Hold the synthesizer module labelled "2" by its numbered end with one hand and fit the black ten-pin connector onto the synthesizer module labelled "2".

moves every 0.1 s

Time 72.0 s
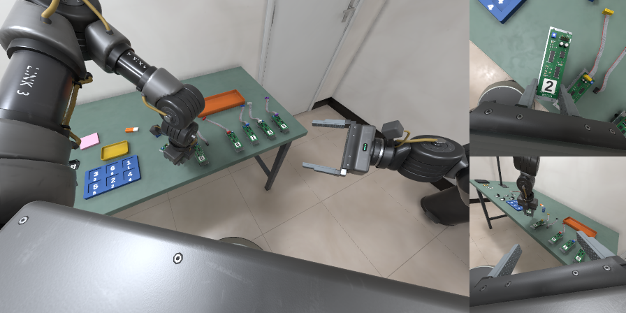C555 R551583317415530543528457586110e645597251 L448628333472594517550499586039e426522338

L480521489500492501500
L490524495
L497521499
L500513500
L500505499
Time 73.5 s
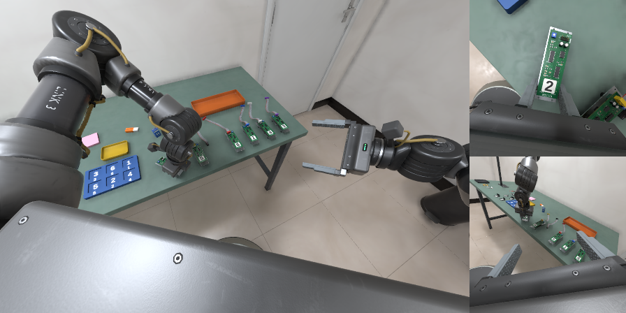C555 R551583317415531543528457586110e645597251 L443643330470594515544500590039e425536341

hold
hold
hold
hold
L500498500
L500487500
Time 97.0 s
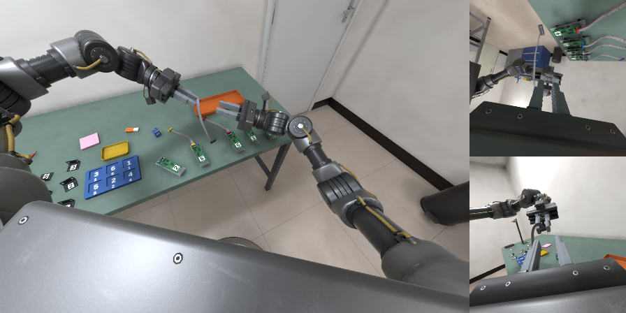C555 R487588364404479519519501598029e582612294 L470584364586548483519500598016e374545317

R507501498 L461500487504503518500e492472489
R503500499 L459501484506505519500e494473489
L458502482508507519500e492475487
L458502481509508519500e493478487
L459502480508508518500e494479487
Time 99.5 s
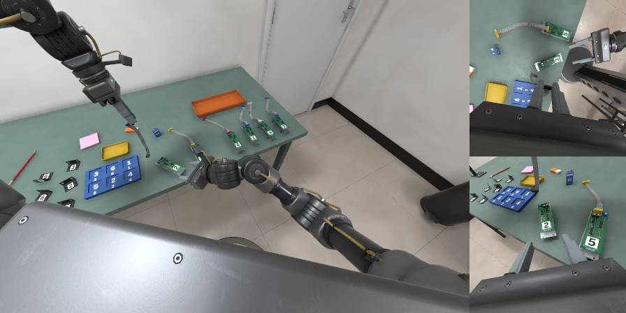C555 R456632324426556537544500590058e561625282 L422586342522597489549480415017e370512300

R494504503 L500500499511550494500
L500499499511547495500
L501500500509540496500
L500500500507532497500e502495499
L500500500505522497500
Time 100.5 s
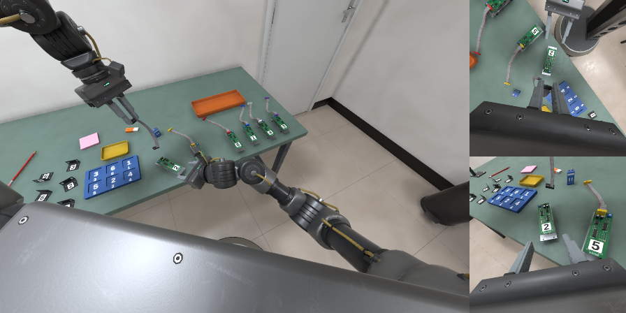C555 R453634325425556537544500590058e560625282 L422586342522597489456500410017e370510299

hold
hold
hold
hold
hold
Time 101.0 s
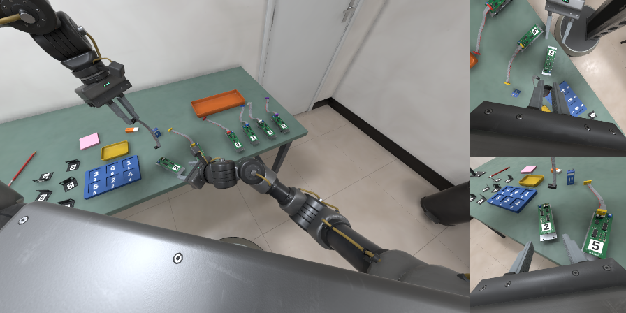C555 R453634325425556537544500590058e560625282 L422586342522597489456500410017e370510299

hold
hold
hold
hold
hold
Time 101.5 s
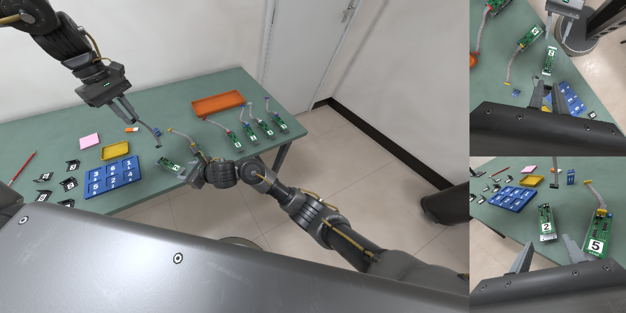C555 R453634325425556537544500590058e560625282 L422586342522597489456500410017e370510299

hold
hold
hold
hold
hold
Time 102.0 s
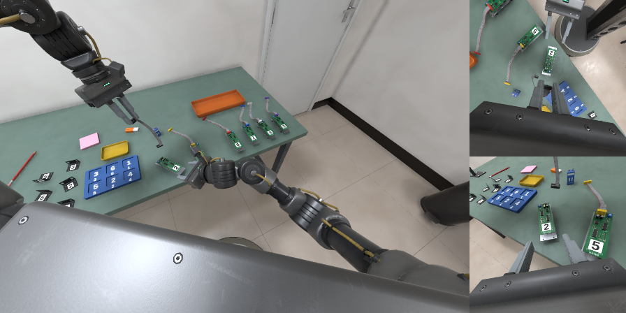C555 R453634325425556537544500590058e560625282 L422586342522597489456500410017e370510299

R496503502 L501509500
R491506504500501500500 L501520500
R486510507 L500531501500501500500e495522509
R483512508 L498538501e493531511
R484513508 L498542501e493532510
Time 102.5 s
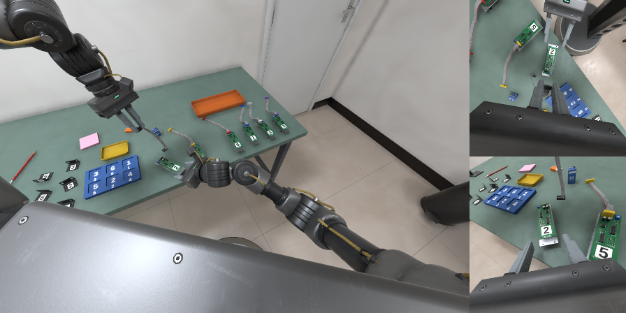C555 R449637327426556537545500589058e556624282 L422595343522597489455500411017e369517303

R485511507 L498543501e494531509
R489508506 L497542501e496529508
R492506504500500500460 L497542502e497526507
R496503502500500500460 L497541502e498527507
R498501501500500500460 L499539500e500525507
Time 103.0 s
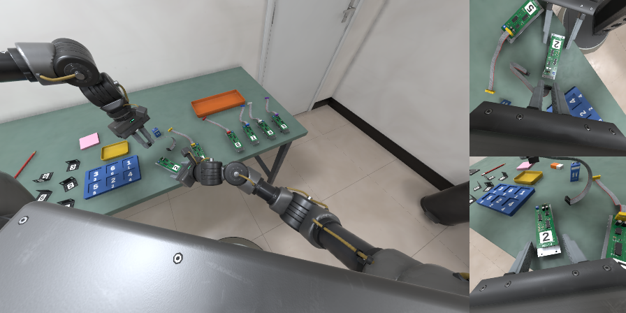C555 R443642330426556537545500589057e552623282 L421619343522597488455499411017e367532307

R500500500500501500460 L505532497e500522506
R501500499500500500460 L512525494e503519507
R501499499500500500490 L515516492e503513506
R501499500500500500490 L514510493
R500499500500500500490 L509505496
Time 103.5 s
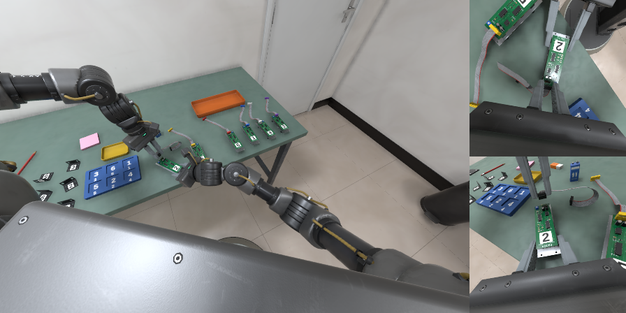C555 R443642330426556537545500589039e552623282 L425631341522597489455500410017e368540310

hold
hold
R500500500 L500499499
hold
hold
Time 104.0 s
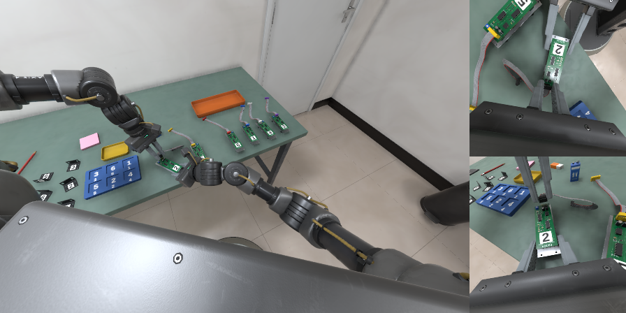C555 R442642330426556537545500589039e552623282 L426632340522597489455500411017e369541311

hold
hold
hold
hold
hold
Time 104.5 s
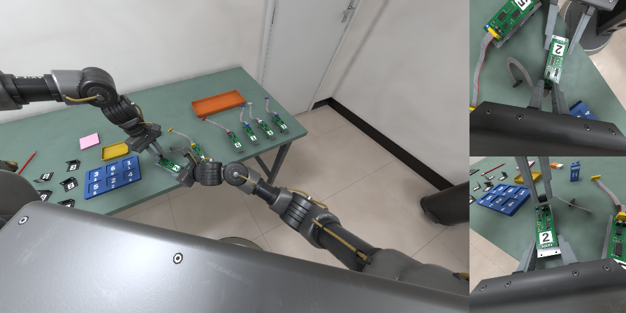C555 R442642330426556537545500589039e552623282 L426632340522597489455500411017e369541311

hold
hold
hold
hold
hold
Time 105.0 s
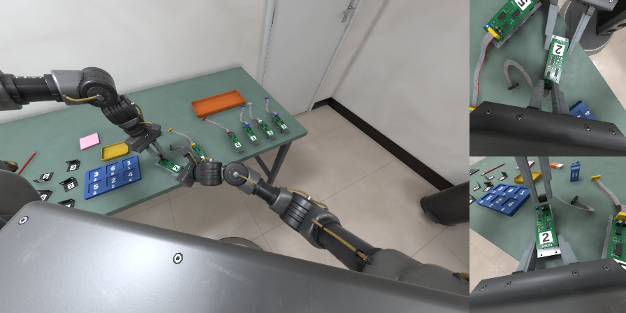C555 R442642330426556537545500589039e552623282 L426632340522597489455500411017e369541311

hold
hold
hold
hold
hold
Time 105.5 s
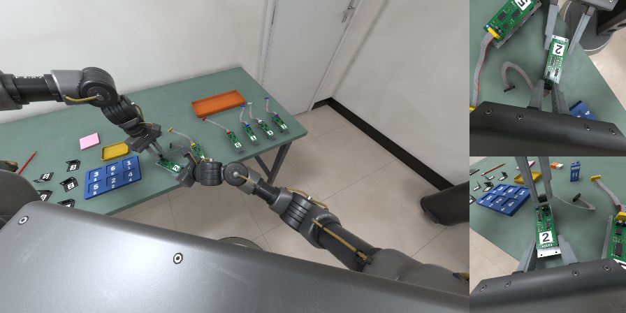C555 R442642330426556537545500589039e552623282 L426632340522597489455500411017e369541311

hold
hold
hold
hold
hold
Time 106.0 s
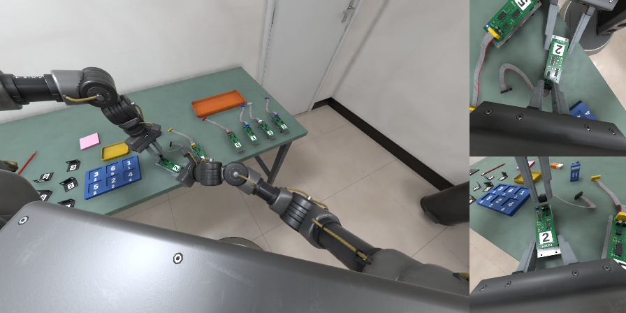C555 R442642330426556537545500589039e552623282 L426632340522597489455500411017e369541311

hold
hold
hold
hold
hold
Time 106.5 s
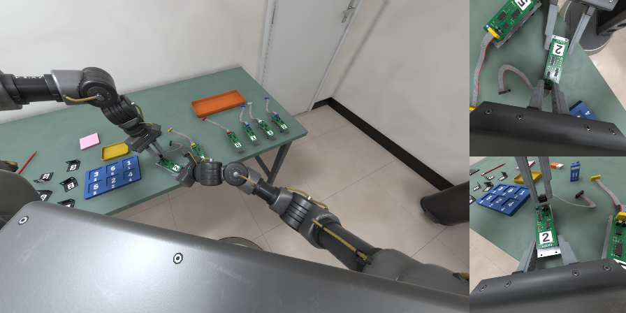C555 R442642330426556537545500589039e552623282 L426632340522597489455500411017e369541311

L500501500499501498500
L500501500498501496500
L499502500
L500502500
L501502499
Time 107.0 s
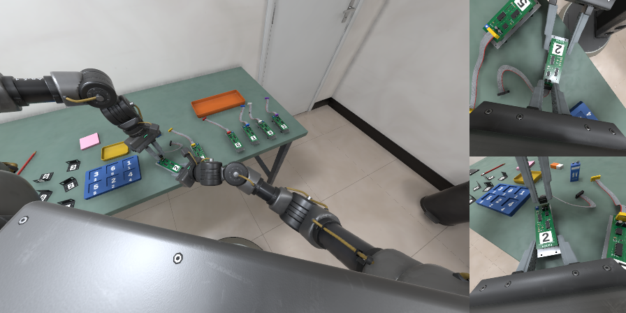C555 R443642330426556537545500589039e552623282 L426633340525596487455500411017e368542310

L501502500
L500502500
L500502500
hold
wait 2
L500503500
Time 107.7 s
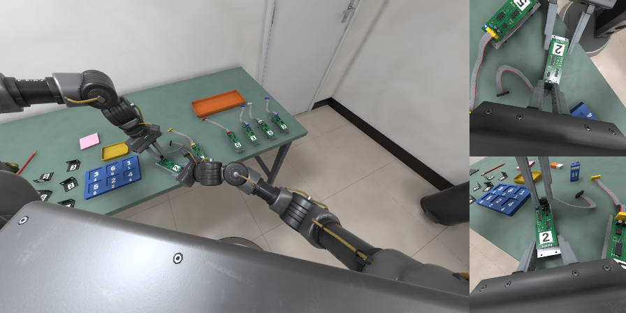C555 R442642330426556537545500589039e552623282 L426633340525596487455500411017e368542310

L500506500
L500507500
L500509500
L500510500
L500510500500499500500
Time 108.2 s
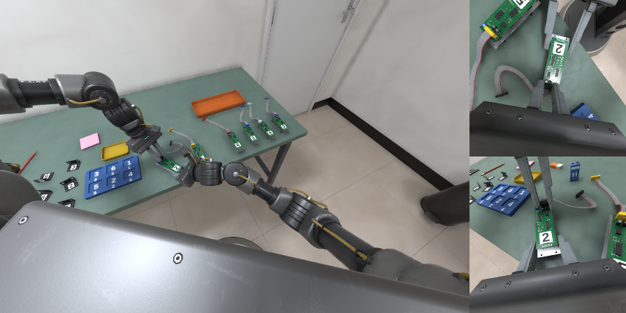C555 R442642331426556537545500589039e552623282 L426634341525596487454500411017e368543311

L500510500
L500511500
hold
hold
L500507500
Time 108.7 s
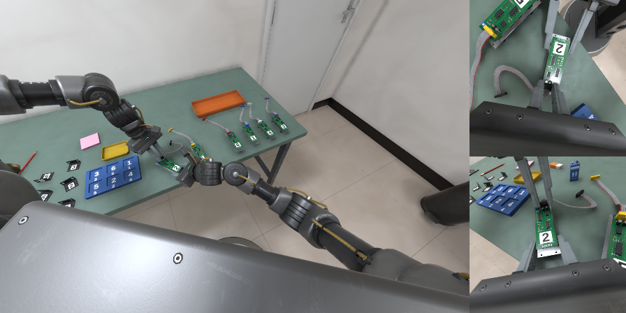C555 R442642331426556537545500589039e552623283 L426635341526596487455500411016e368543311

L500504500
L500501500
L500499500
L500497500
hold
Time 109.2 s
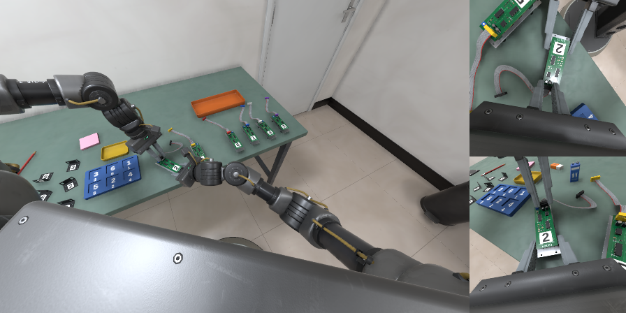C555 R442642330426556537545500589039e552623282 L426634340525596487455500411016e368543310

L500497500
hold
hold
hold
L500501500
R501501500500500499519 L500503500500500500510
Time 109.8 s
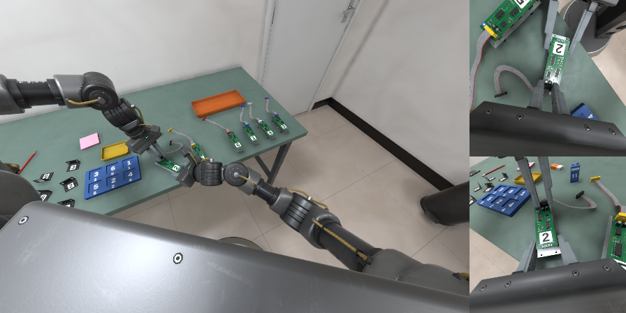C555 R442642330426555537545500589039e553624282 L426634340526596487455500411016e368543310

L500502500500500500508
hold
hold
hold
hold
R501499499 L500499500
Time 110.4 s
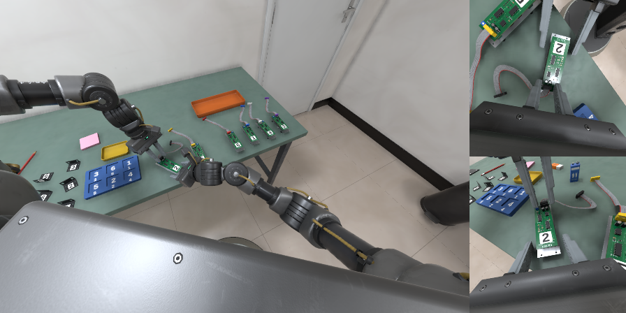C555 R443642330426556537545500589058e552623282 L426635340526596487455500411024e368543310

R506496497 L500492500
R512491494 L500484500
R519485490 L499474500
R522480488e513505498 L498468500
R522475489 L495465502
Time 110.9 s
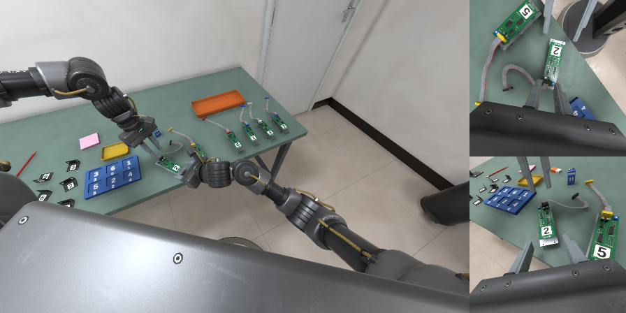C555 R450635326426556538545500589058e557625282 L425623341526596488455500411024e366539308

R519473490 L493466504e499482494
R515473492 L493469504e499485495
R513474494499500500500 L494472503e499487495
R510479495 L495478502
R507485496 L496484502
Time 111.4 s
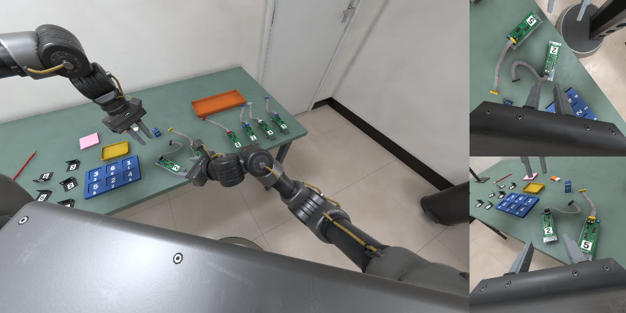C555 R457623323426556537545500589058e560622285 L422610342526596487455500411024e365532305

R503492498 L498491501
hold
R500500500
hold
hold
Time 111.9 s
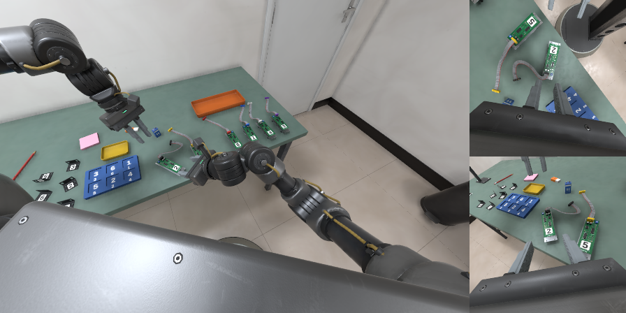C555 R458621322426556537545500589058e560620287 L422608343526596487455500411024e365531304

hold
hold
hold
hold
hold
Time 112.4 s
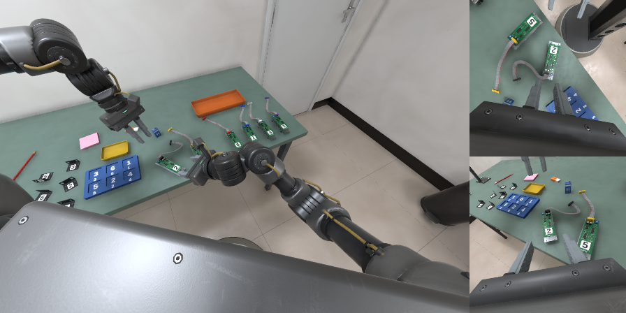C555 R458621322426556537545500589058e560620287 L422608343526596487455500411024e365531305

done
